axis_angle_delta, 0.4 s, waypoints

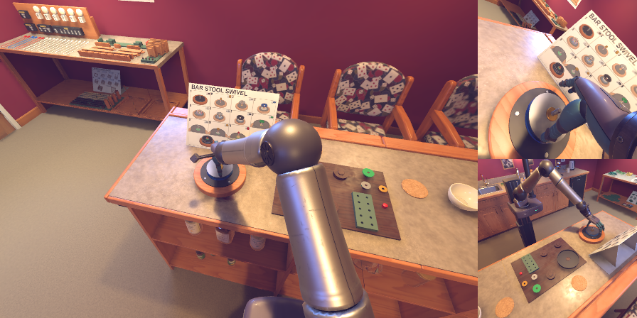R 611 398 84, 11 7 -99, 88 45 13, 96, tips 15 -13 123, 22 114 121, 5 126 119, -13 113 120, -34 111 97. Base. Camera 21 174 774, 67 15 -73, 22 -98 0

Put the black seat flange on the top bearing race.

position: 0.0 0.0 1.1; thumb: 0.1 0.1 0.0; index: 0.0 0.2 -0.1; middle: 0.0 1.4 -0.8; ring: 0.0 -0.1 0.0; little: -0.2 0.6 -0.5
